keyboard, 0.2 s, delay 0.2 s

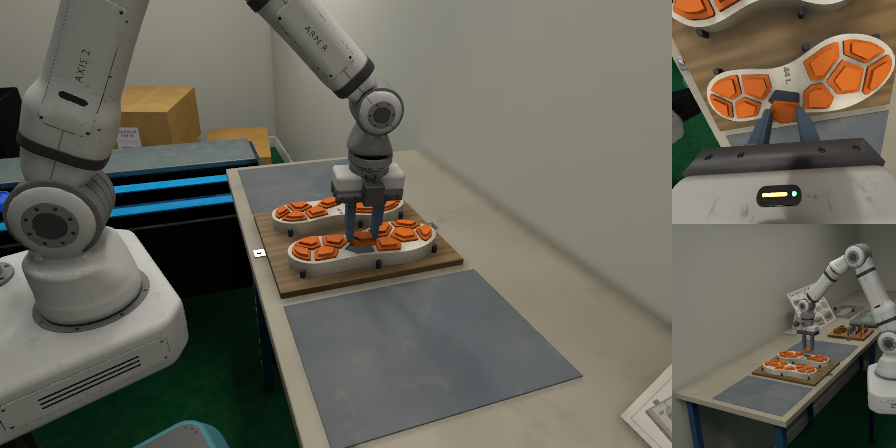R 52 389 653, -4 100 6, 98 3 20, 34. Base. Camera 456, 1 50 87, 100 -2 0

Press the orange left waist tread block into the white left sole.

> w2 x4
